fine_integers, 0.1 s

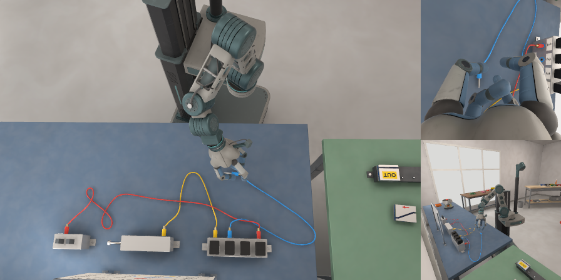R 246 -462 78, 50 -22 -84, -41 -91 0, 21, tips 0 -20 158, 39 0 158, 0 20 158, 24 0 99. Base. Camera 307 -721 1292, -15 27 -95, 94 35 -5
24556,-46156,7769,28363,-6090,8456,2126,0,-2048,15769,3867,0,15751,0,1978,15760,2369,0,9863,0,0,0

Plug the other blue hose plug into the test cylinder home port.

24878,-45911,7664,27324,-8281,8271,2085,0,-2113,15804,3876,0,15745,0,1960,15675,2368,0,9945,0,0,0
